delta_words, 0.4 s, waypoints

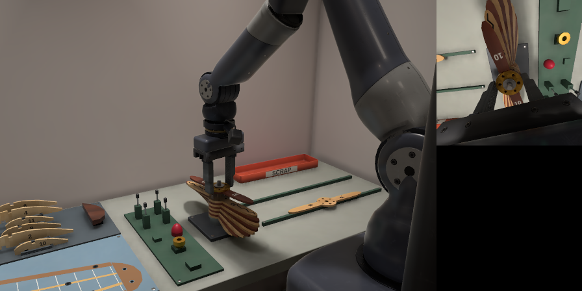R 1 372 876, 0 100 0, -77 0 -64, 49. Base. Camera 476, 0 30 95, 100 0 0

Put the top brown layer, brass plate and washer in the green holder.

R right 2 up 34 away 2 tipaway 0 close 6 B500500500
